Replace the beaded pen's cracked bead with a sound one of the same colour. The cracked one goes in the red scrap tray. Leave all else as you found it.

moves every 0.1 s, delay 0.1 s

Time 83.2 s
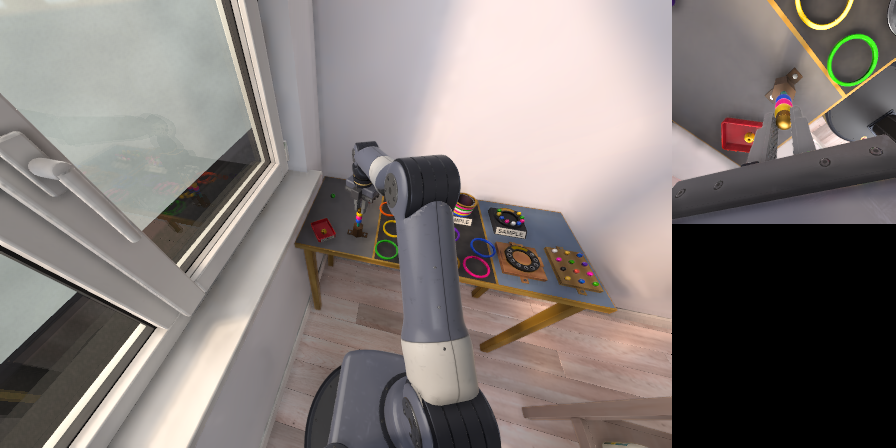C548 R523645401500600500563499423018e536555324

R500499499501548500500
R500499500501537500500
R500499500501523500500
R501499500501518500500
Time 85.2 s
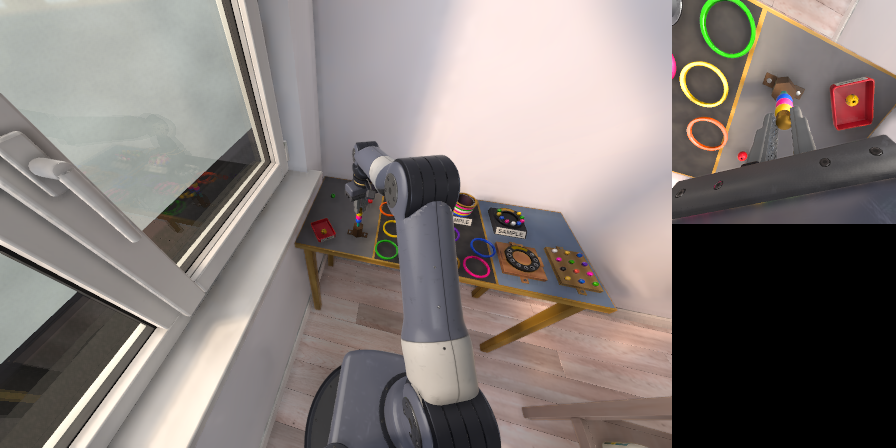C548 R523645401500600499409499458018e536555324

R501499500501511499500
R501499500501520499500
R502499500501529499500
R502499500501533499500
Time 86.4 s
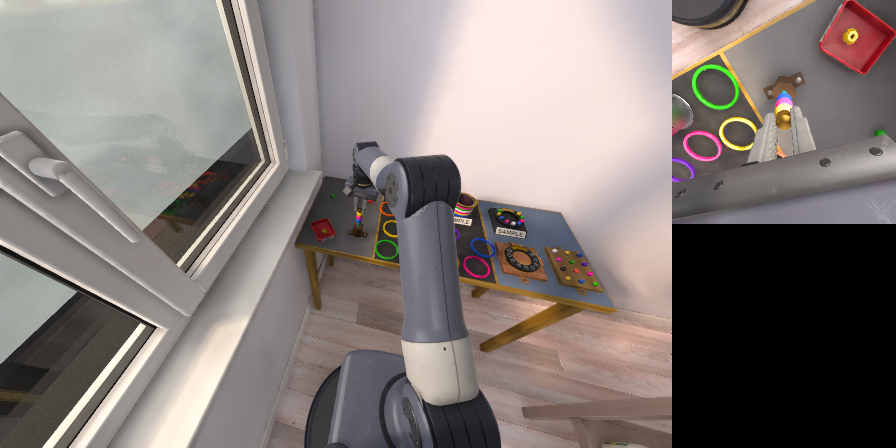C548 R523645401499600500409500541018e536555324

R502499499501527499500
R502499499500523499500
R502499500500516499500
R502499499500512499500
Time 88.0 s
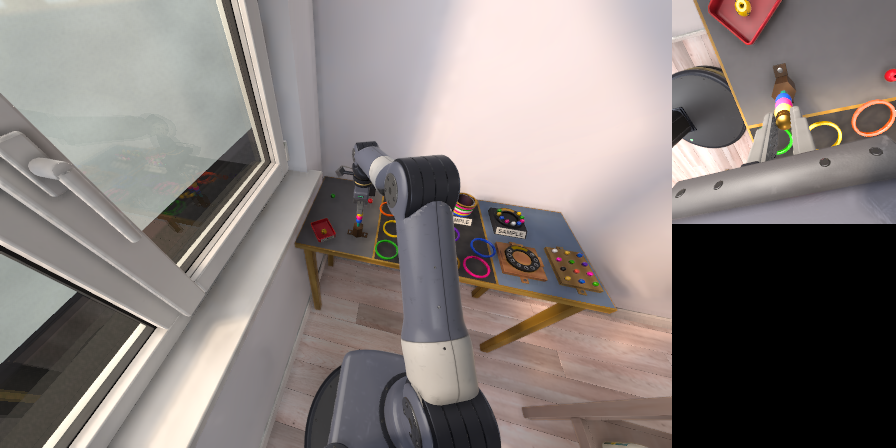C548 R523645401500600500522500598018e536555324

R501499499500511500500
R501499499500500500500
hold
hold
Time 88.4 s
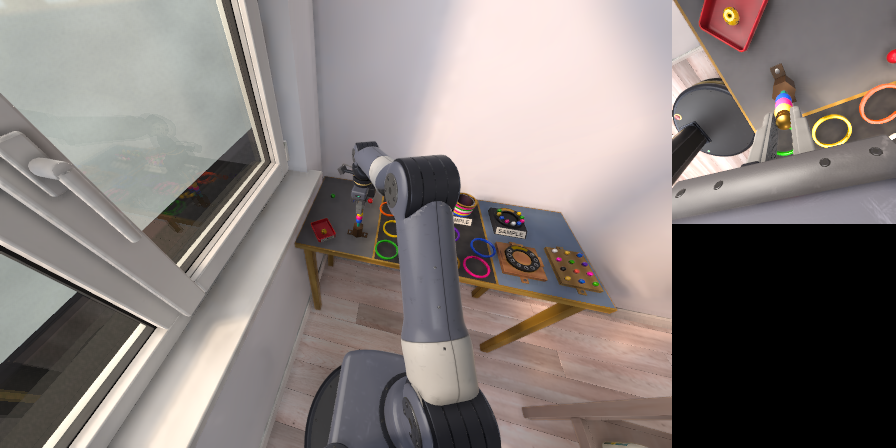C548 R523645401500600500530500595018e536555324

hold
hold
R501499499500500500527
hold
hold
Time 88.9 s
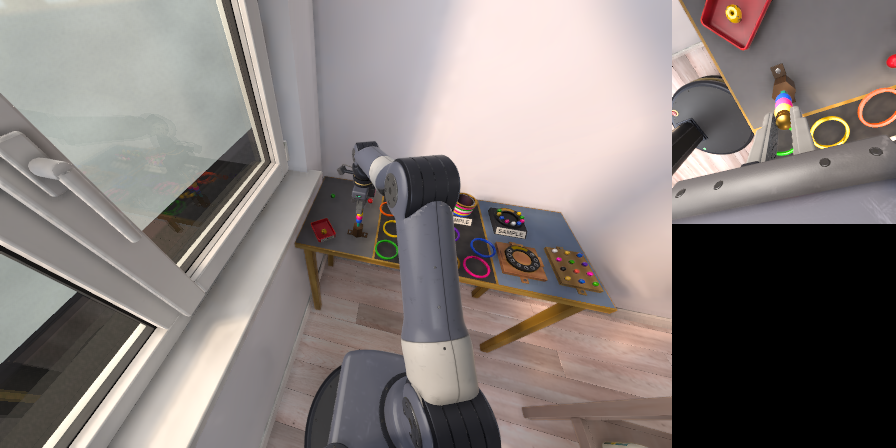C548 R523645401500600500529500596024e536555324

hold
hold
hold
hold
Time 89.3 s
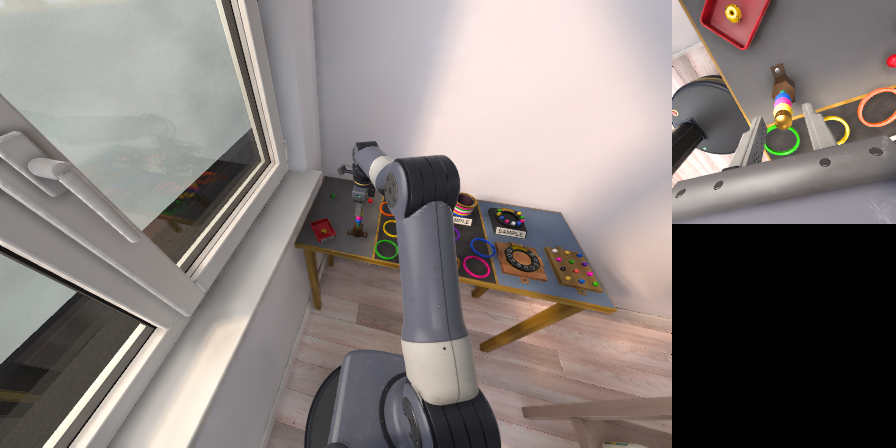C548 R523645401500600500529500596045e536555324

hold
R500495499
R500491498
R501484497502500500500
R502479495505500501535
R502475490508500502500
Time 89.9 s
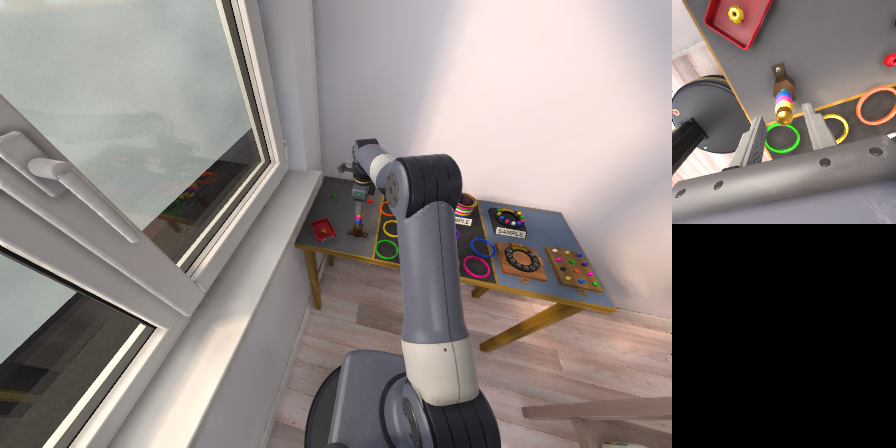C548 R523640401500600502529498596045e536551320

R502475486511500502500
R503476484515500502500
R503478482516500502500
R503480483515500502500
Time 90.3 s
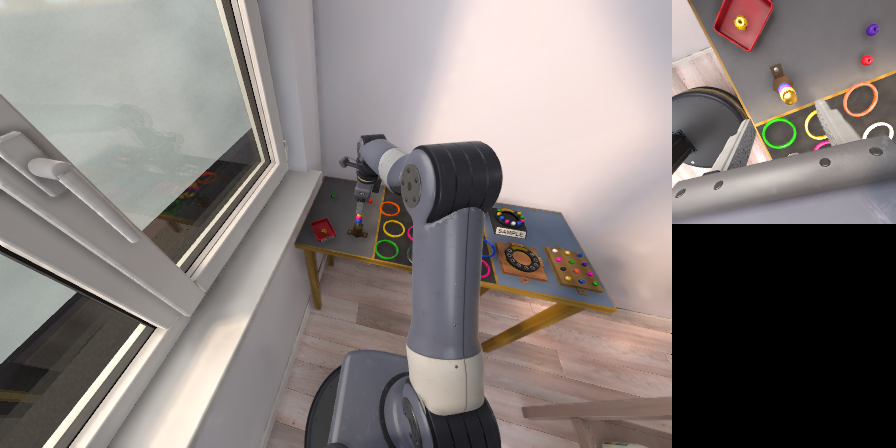C548 R524630395497598520529481594080e539537304

R503482485513500502500
R502487489509500502500
R501493494506500501500
R501497497
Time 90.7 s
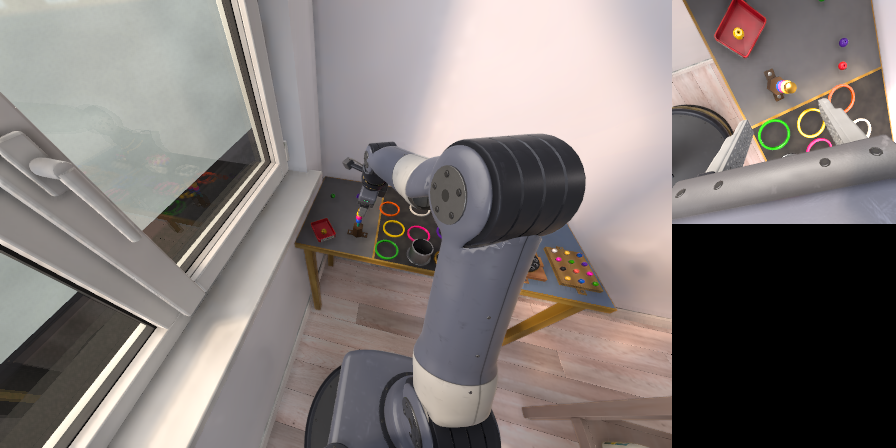C548 R525624390494593537530466589080e540531293

hold
hold
hold
hold
hold
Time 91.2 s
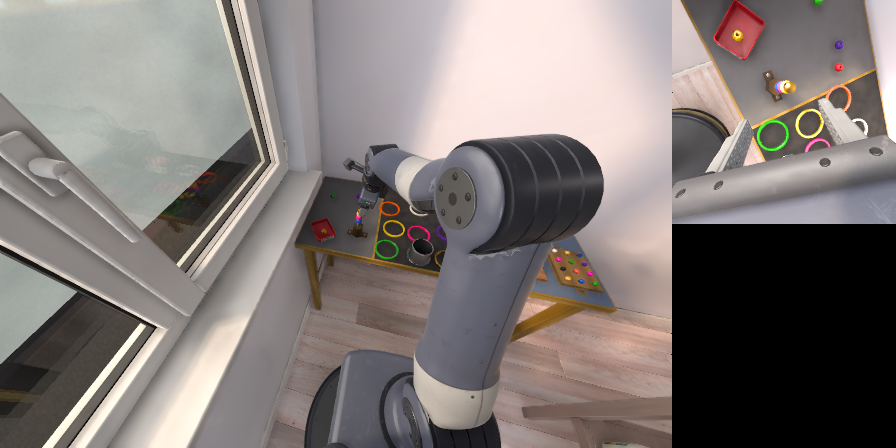C548 R525623389494592538530465589080e540531293

hold
R501499500
hold
hold
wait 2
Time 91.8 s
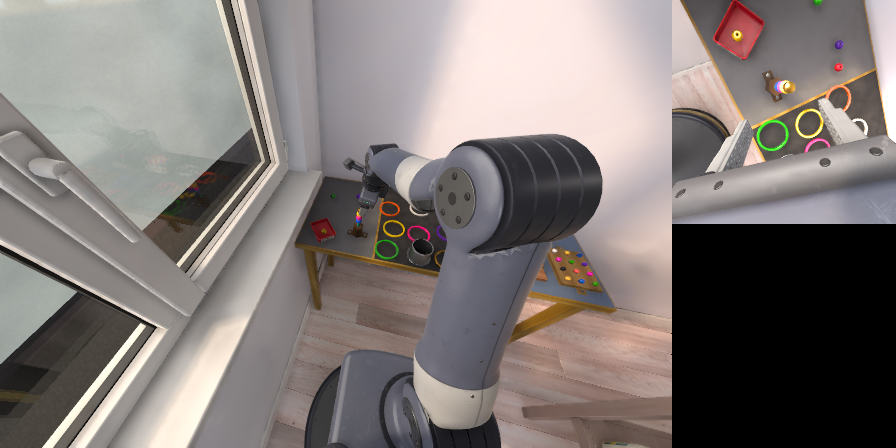C548 R525623390494592538530465589080e540531293

hold
hold
hold
hold
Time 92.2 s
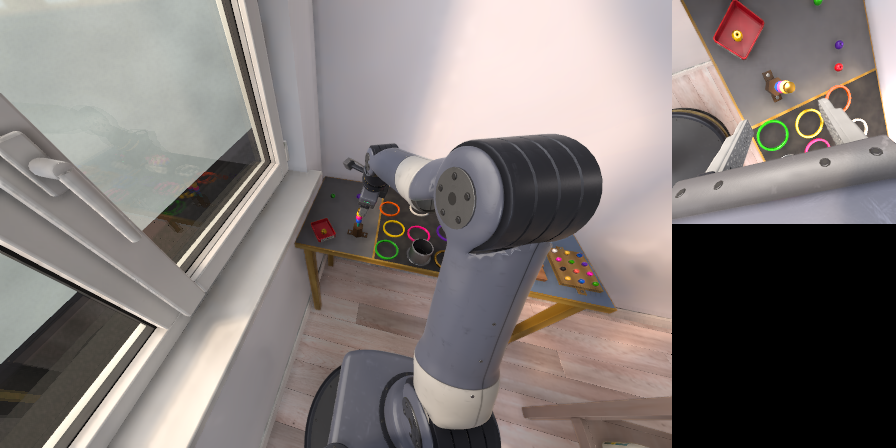C548 R525623390494592538530465589080e540531293

hold
hold
hold
hold
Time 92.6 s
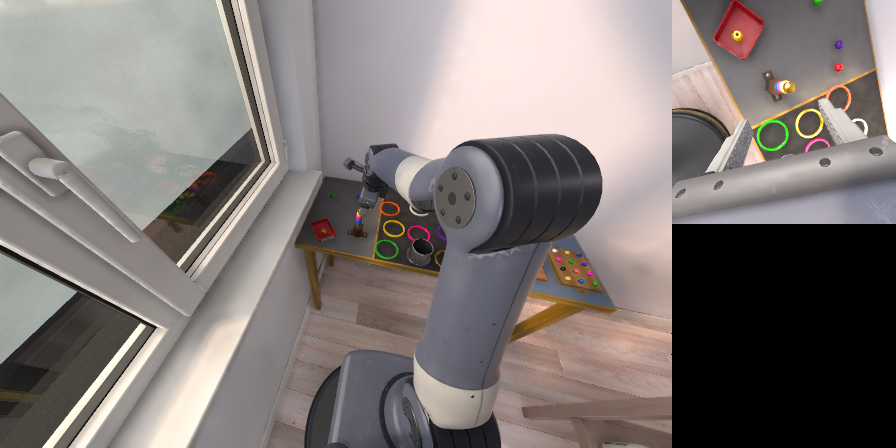C548 R525623390494592538530465589080e540531293

done
